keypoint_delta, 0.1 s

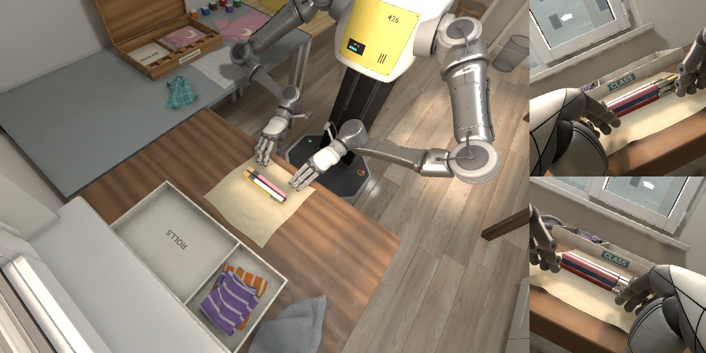R 75 772 606, -5 89 -45, -59 -39 -71, 91, tips 10 -3 134, 25 105 136, 7 104 135, -11 105 131. L 178 772 522, -43 89 -14, 59 39 71, 95, tips 10 5 134, 25 -107 136, 7 -106 136, -12 -107 132. Base. Camera 774, 5 83 56, 100 -6 0

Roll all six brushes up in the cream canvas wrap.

R496503494500502503495497495t499496500i500503500m500504500r500504500 L495503495502502503497498496t499502500i499497500m500497500r500497500 B500500500
